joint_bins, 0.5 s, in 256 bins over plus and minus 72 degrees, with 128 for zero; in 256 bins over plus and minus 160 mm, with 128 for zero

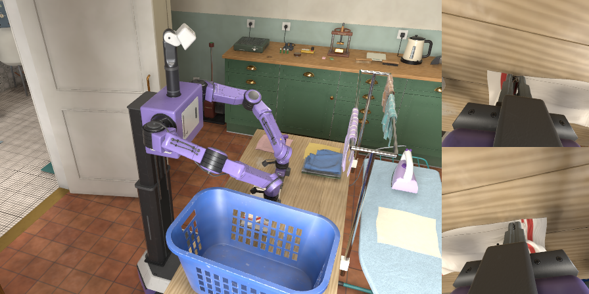R joints 87 17 52 67 -59 -63 65, 560 -129 822, 0 0 -100, -2 -100 0, 2. L joints 82 21 62 68 -67 -69 65, 562 138 823, 0 0 -100, -2 -100 0, 15. Torso joints 841. Base. Camera 761 -1435 2032, -27 80 -53, 95 31 -1

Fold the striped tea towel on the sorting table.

126 127 128 124 129 128 126 0 126 126 128 124 129 129 126 30 128 128 128 128
